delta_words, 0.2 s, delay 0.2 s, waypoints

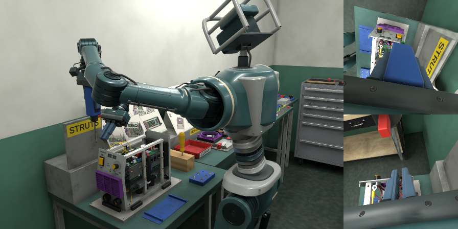R -273 383 1099, -39 64 -66, -86 0 51, 8. L -297 244 1070, 0 100 0, -81 0 59, 42. Base. Camera 1480, 0 26 97, 100 2 0

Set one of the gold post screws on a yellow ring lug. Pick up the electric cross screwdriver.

R right 17 up 7 near 9 tipnear 1 tipleft 1 close 8 L up 1 ccw 1 close 10 B500500500
